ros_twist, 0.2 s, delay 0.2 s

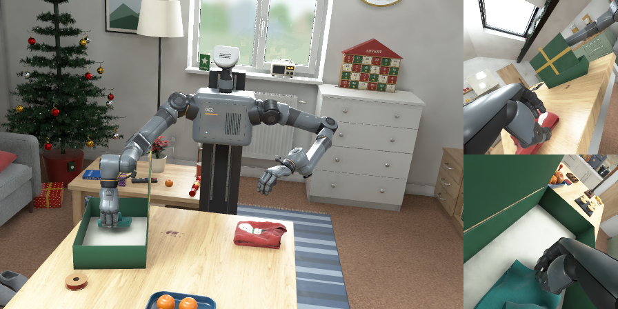R 684 -368 46, -25 -5 -97, 95 16 -25, 0, tips 17 45 120, 25 58 124, 6 57 123, -13 54 121. L 456 205 124, 33 -36 -87, -68 56 -48, 27, tips 17 -25 124, 26 -69 124, 6 -69 124, -15 -69 121. Base. Camera 2262 75 917, -94 -1 -34, -4 100 7

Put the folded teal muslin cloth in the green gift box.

right_twist: {linear: {x: 0.007, y: 0.001, z: -0.010}, angular: {x: 0.00, y: 0.00, z: 0.00}}
right_gripper: {position: 0.000}
right_thumb: {thumb_x: 0.000, thumb_y: 0.000, thumb_z: 0.000}
right_index: {index_x: 0.000, index_y: 0.000, index_z: 0.000}
right_middle: {middle_x: 0.000, middle_y: 0.000, middle_z: 0.000}
right_ring: {ring_x: 0.000, ring_y: 0.000, ring_z: 0.000}
left_twist: {linear: {x: 0.000, y: 0.000, z: 0.000}, angular: {x: 0.00, y: 0.00, z: 0.00}}
left_gripper: {position: 0.027}
left_thumb: {thumb_x: 0.000, thumb_y: 0.000, thumb_z: 0.000}
left_index: {index_x: 0.000, index_y: 0.000, index_z: 0.000}
left_middle: {middle_x: 0.000, middle_y: 0.000, middle_z: 0.000}
left_ring: {ring_x: 0.000, ring_y: 0.000, ring_z: 0.000}
cmd_vel: {linear: {x: 0.000, y: 0.000}, angular: {z: 0.00}}
